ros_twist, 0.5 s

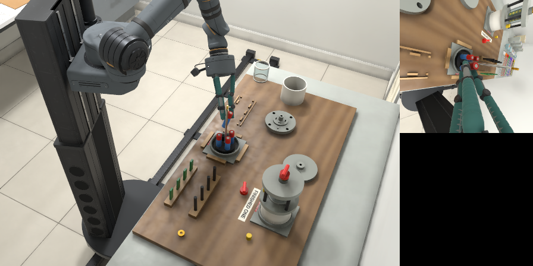R 435 -2 115, 21 -65 -73, 61 -50 61, 22. Base. Camera 482 -1013 1070, -9 69 -72, 99 13 0

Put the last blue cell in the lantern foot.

twist: {linear: {x: -0.013, y: -0.047, z: -0.033}, angular: {x: 0.08, y: -0.57, z: -0.83}}
gripper: {position: 0.020}
cmd_vel: {linear: {x: 0.000, y: 0.000}, angular: {z: 0.000}}
